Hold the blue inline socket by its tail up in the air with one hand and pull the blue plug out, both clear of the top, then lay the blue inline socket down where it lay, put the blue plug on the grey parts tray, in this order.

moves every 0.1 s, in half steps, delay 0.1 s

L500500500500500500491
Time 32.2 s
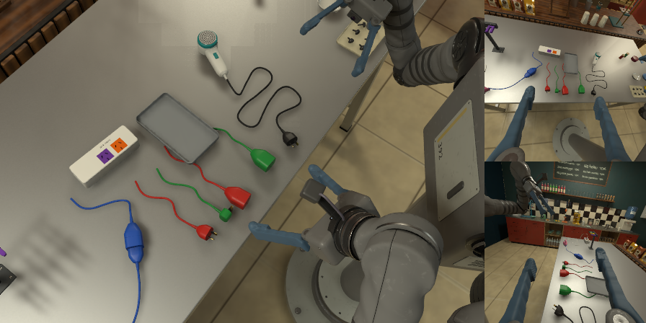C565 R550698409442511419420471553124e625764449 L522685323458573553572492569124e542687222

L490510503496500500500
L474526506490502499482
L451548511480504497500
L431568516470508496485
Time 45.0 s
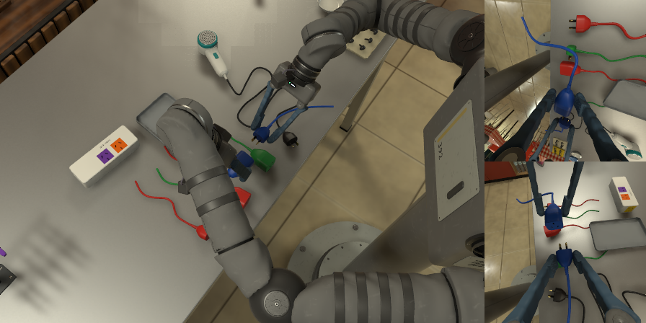C565 R517748389457580458424493565032e592734473 L503745362539592508428525565040e519699286

R414502527498514498500e461502478 L461502456500548498500
R406504530498516498500e456504475 L461502460500550500500
R402506530500516498500e454502473 L460502464498550500500
R402510530498516496500e452498471 L460502466498552500500
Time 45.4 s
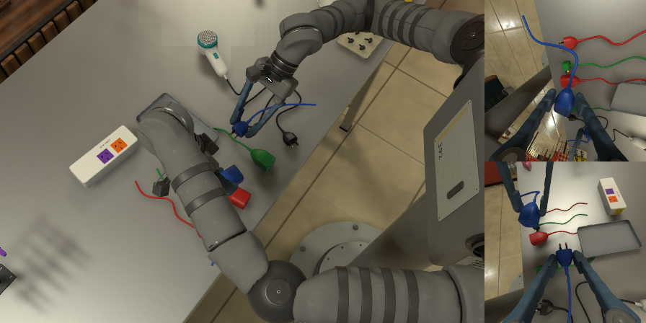C565 R503748393456580460429496570032e586734469 L496745355541591497448526582040e519690290

R402512530498516496500e454498471 L458504469498552498500
R406518530498516498500 L456504469498552498500
R410524528500518498500e460494476 L456504471498552500500
R418530527500516498500e467488484 L456504473498552500500
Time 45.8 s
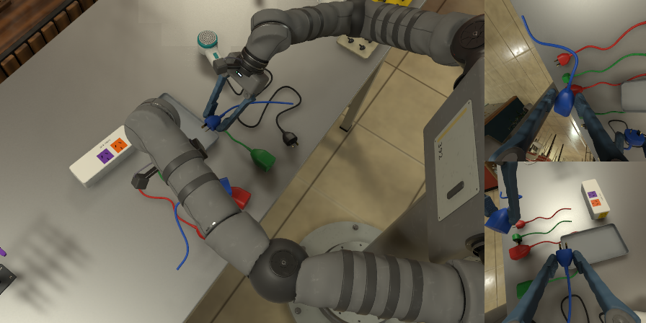C565 R487751398455581462435498576032e578734465 L489746349540591485474527593040e519683298

R429534522498516498500e473492486 L454506475498552500500
R443536520e481500485 L454506475498550500500
R455538515 L454508477498552500500
R467534510 L455508479498552500500
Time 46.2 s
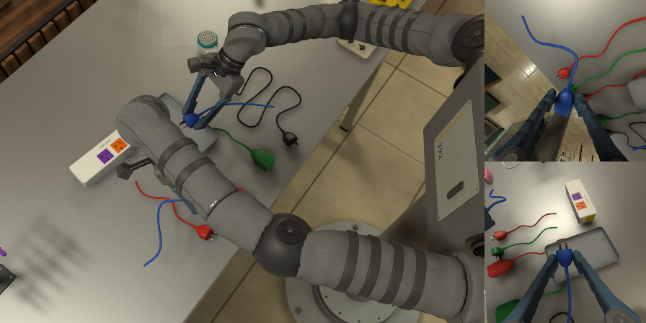C565 R477755401453581465440500580032e575733463 L483747346535590475499527596040e521681305

R478530507 L453510481498552500500
R488520505500502500500 L453510481498552500500
L453510481498552502500
L453512483498552500500
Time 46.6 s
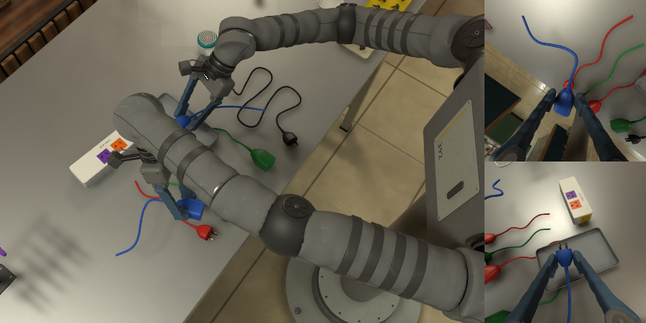C565 R472761403453581466441500581032e574734461 L475749342525590464530528591040e523681313

L453512485498552500500
L455514487498552500500
R500500500 L455514489498550502500
L455514489498550502500
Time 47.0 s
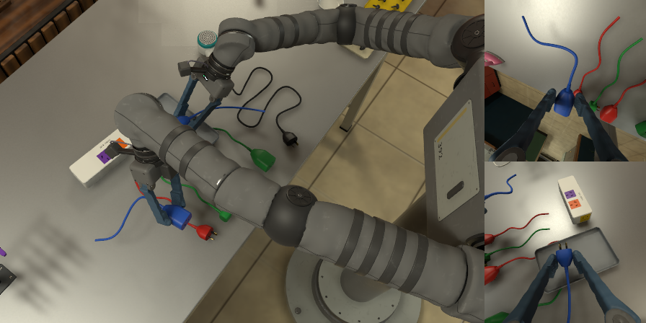C565 R472761403453581466442500581032e574734461 L467751339514589457555529578040e524683316

L455516491498550502500
L457516491498552502500
L459518490498552502500
L461518492498550502500
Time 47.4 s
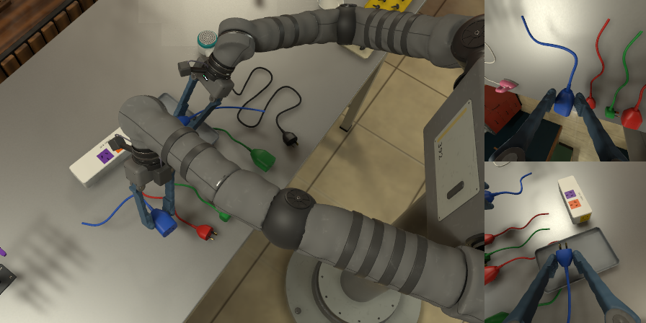C565 R472761403453581466442500581032e574734461 L460753337500589454575530559040e523683313

L464518494498548500500
L466520496500546500500e490508465
L468522496500544500500
L464526494500538502500
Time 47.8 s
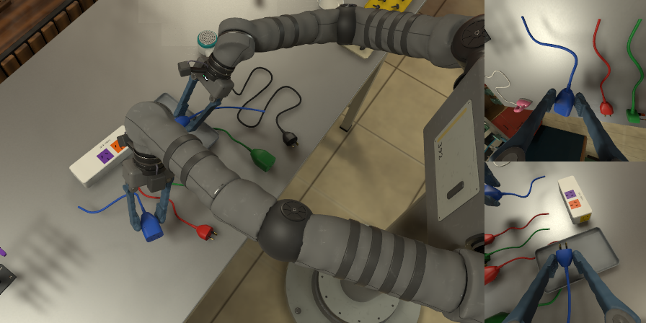C565 R472761403453581466442500581032e574734461 L455756336489588455587531539040e522683309

L462534496500532502500
L462544496500522502500
L464552496
L472550498
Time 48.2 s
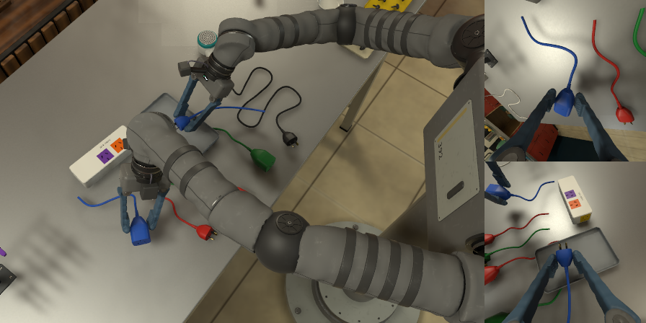C565 R472761403453581466442500581032e574734461 L449761335480588458592531522040e521686306

L482548499
L490538501
L494528500498500500514
L498518500
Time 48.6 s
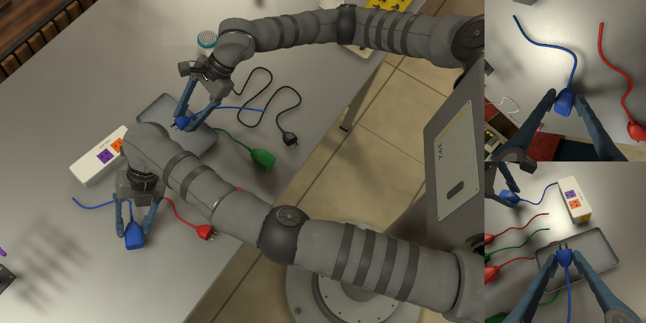C565 R472761403453581466442500581032e574734461 L445769335479588458593532520040e523693311

hold
hold
hold
hold
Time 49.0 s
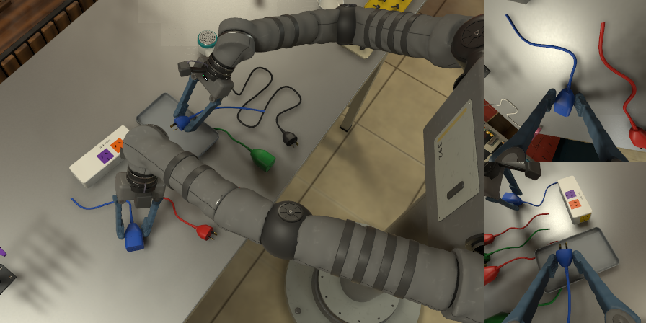C565 R472761402453581466442500581032e574734461 L445772335479588458593531520040e524695314

hold
hold
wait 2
R500514500 L502482506
R500528500502500500500 L505462512
